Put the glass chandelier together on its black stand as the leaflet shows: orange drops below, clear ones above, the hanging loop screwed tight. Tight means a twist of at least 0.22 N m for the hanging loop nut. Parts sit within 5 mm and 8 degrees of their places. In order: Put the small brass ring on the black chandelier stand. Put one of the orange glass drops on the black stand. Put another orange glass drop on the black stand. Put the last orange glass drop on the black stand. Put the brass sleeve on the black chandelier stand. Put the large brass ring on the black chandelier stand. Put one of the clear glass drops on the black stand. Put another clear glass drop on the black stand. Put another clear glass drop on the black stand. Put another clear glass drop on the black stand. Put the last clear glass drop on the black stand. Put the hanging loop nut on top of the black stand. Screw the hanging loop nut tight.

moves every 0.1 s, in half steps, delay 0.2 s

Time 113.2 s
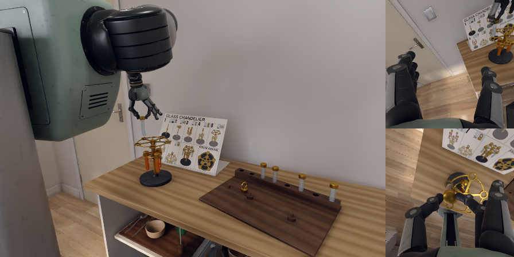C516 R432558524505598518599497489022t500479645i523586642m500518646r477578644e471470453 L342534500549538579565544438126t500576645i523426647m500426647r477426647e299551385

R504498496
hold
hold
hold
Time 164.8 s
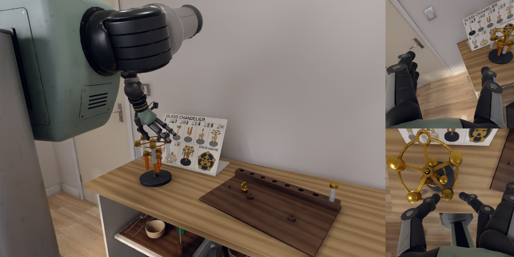C516 R454572491519593531589497454039t500471645i523602629m500528647r477602630e498465448 L342534500549538579565544438126t500576645i523426647m500426647r477426647e299551386

R602488467500506500500
R603492469500506500500e578490450
R600498468500508500500e576494446
R599502466502506499500e574502443
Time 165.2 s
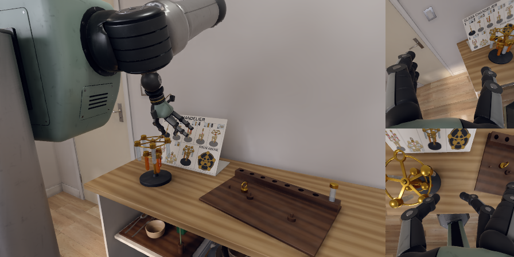C516 R476568484520593531587498450040t500471645i523602629m500528647r477602630e517461437 L342534500549538579565544438126t500576645i523426647m500426647r477426647e299551386

R602504467502506499500
R604506466500508500500e582528428
R602508467500508500500e580536422
R605510468500506500500e569530419
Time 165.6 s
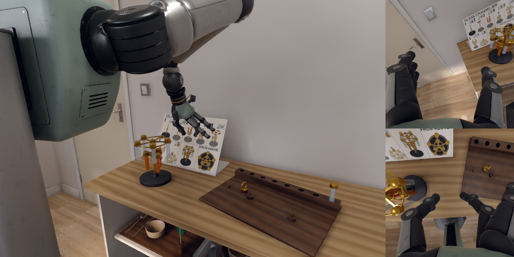C516 R495569479522593530584498446040t500471645i523602629m500528647r477602630e534463422 L342534500549538579565544438126t500576645i523426647m500426647r477426647e299551386

R600512468500506500500e564542417
R600512468501506497500e559546412
R602514467501506497500e548544413
R598512469502506499500e540544413
